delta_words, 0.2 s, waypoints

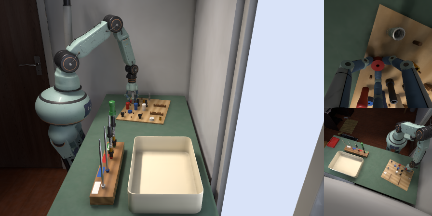R -202 750 1787, 0 100 0, 95 0 -32, 26, tips 0 -21 146, 18 10 146, -19 11 146. Base. Camera 776, 1 41 91, 100 -3 0

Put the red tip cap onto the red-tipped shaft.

R up 19 close 15t500508497i489494495m511493495
